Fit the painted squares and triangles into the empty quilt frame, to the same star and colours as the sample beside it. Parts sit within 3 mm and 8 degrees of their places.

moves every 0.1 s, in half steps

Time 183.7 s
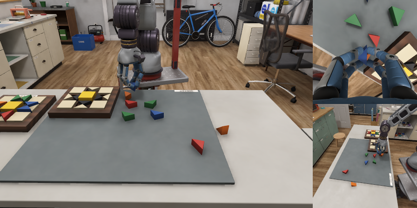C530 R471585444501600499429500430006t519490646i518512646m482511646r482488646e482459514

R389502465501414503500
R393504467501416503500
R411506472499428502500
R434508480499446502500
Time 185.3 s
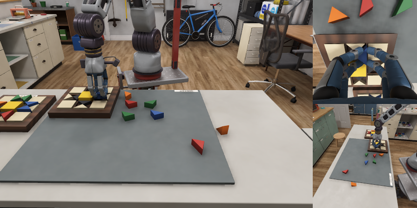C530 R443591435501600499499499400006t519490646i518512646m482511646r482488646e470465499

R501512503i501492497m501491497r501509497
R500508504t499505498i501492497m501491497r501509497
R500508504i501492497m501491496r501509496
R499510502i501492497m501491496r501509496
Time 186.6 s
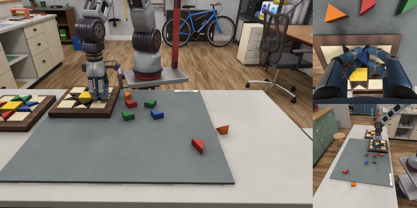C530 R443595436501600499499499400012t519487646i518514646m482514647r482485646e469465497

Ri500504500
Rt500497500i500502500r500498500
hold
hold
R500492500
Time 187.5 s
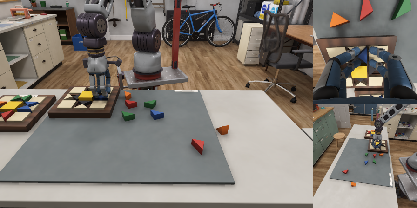C530 R446590436501600499496499400020t519482647i518518646m482518647r482482646e472464501

R583490495500524500500
R592498494500526500500
R591502495500526500500
R574506497500522500500
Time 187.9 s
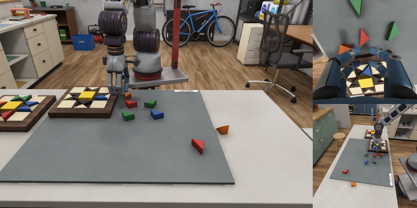C530 R465589435500600500477500403020t519482647i518518646m482518647r482482646e479462503

R551510498499514497500
R528512499499508497500
R512508500
R503504499
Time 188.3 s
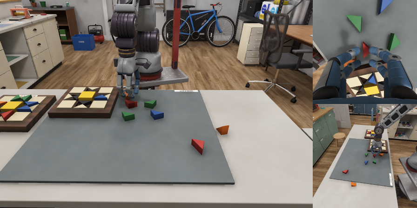C530 R473591435501600499470500405020t519482647i518518646m482518647r482482646e481462502

hold
hold
hold
hold
R500518500
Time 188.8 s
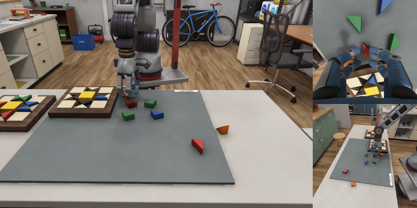C530 R473591435501600499470499404020t519482647i518518646m482518647r482482646e481462502

R500534500
R500538500
R499530502
R500522500
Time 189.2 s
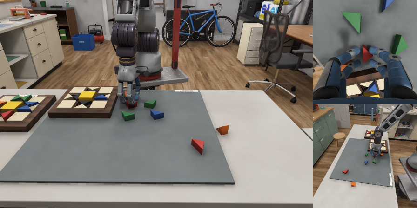C530 R473599435501600500470500404020t519482647i518518646m482518647r482482646e480464497

R500512500
hold
hold
Rt500502500i500499500m500498500r500501500
Rt500505500i500496500m500495500r500505500
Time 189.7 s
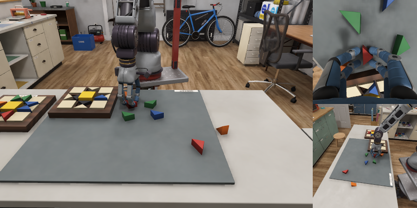C530 R473600435501600499470500404019t519483647i518517646m482517647r482482646e480465495

Rm500495500
Rt500505500i500496500m500495500r500505500
Rt500505500i500496500m500495500r500505500
Rt500505500i500495500m500494500r500505500
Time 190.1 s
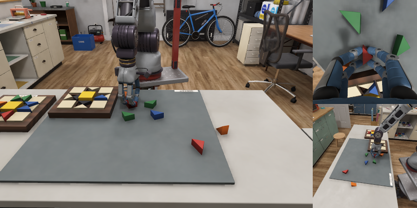C530 R473600435501600499470500404009t519488647i518514647m482512647r482487647e480465495

Rt500501499i500498499m500497499r500502499
Rt500504498i500493497m500492496r500507497
Rt500508496i500488495m500488494r500512495
Rt500509496i500487495m500487494r500513494
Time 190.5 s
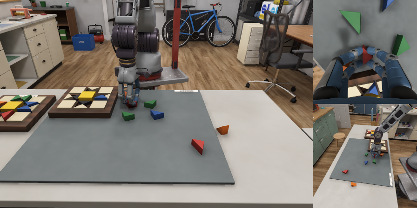C530 R473600435501600499470500404007t519489646i518512646m482511646r482488646e480465495

Ri500488495
hold
hold
R500488500
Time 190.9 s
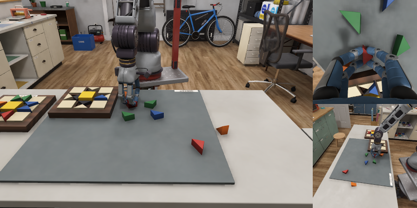C530 R473600435501600499470500404007t519489646i518512646m482511646r482488646e480465495

R498474499
R494458499499506502500
R484448496500516500500
R464450492500534500500
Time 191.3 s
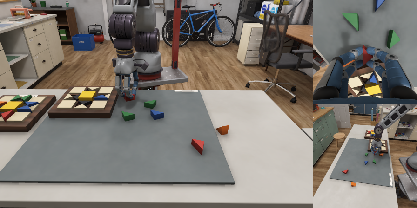C530 R470590434501600499462499407007t519489646i518512646m482511646r482488646e481463502

R443460487502552501500
R429476484502568501500
R420490484500576500500
R417498482500578500500
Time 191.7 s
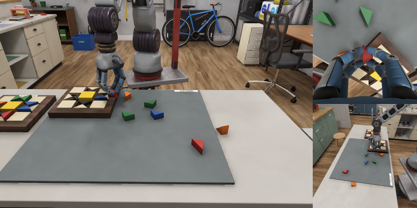C530 R454585431501600500421500438007t519489646i518512646m482511646r482488646e476463501

R418500483500578500500
R422502485499576502500
R426502485499570502500
R443506487500554500500
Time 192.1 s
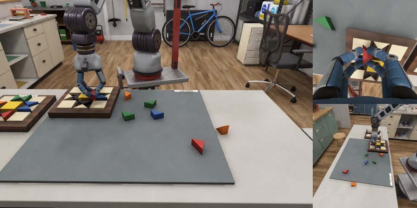C530 R438586427501600499401501488007t519489646i518512646m482511646r482488646e469466496

R459508491500538500500
R478508495501522503500
R492506498
R500504500499502502500
